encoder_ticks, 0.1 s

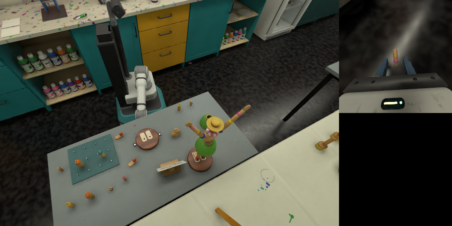R joints 101 100 47 21 68 18, 40 -508 52, 43 45 -78, 73 -69 0, 41. Torso joints 55. Base. Camera 8 -1187 1662, 15 56 -82, 97 -24 1
3194,3186,2585,2289,2820,2257,41,55,0,0,2048

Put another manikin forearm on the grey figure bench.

3189,3200,2592,2299,2799,2251,41,55,0,0,2048
